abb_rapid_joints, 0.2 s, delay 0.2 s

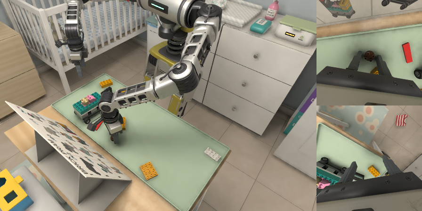R joints 74 57 -92 110 -104 79 -86, 400 -245 113, 0 0 -100, -64 -77 0, 76. L joints 74 25 -105 70 -97 65 35, 503 146 19, 0 0 -100, -25 -97 0, 43. Torso joints 458. Base. Camera 789 657 787, -52 -48 -71, -71 71 4
T_ROB_R: MoveAbsJ [74.2,57.3,-92.0,110.3,-103.7,78.8,-85.7], vmax, fine, tool0;
T_ROB_R: g_MoveTo 75.5;
T_ROB_L: MoveAbsJ [74.1,24.6,-104.7,70.0,-97.3,65.2,34.5], vmax, fine, tool0;
T_ROB_L: g_MoveTo 43.4;
Set_torso [458.3];
Set_base [0.0,0.0,0.0];

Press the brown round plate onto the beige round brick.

T_ROB_L: MoveAbsJ [74.0,24.6,-104.7,69.9,-97.4,65.1,34.6], vmax, fine, tool0;
T_ROB_L: g_MoveTo 20.4;
Set_base [-0.1,0.1,0.0];
